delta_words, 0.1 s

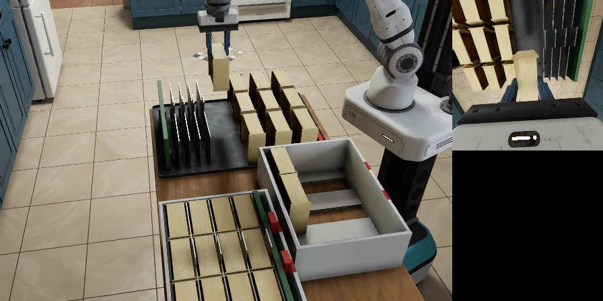R -25 630 1285, -1 100 0, -99 0 -17, 39. Base. Camera 876, 0 62 79, 100 0 0

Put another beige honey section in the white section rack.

R right 18 up 6 near 51 tipaway 0 close 6 B500500500
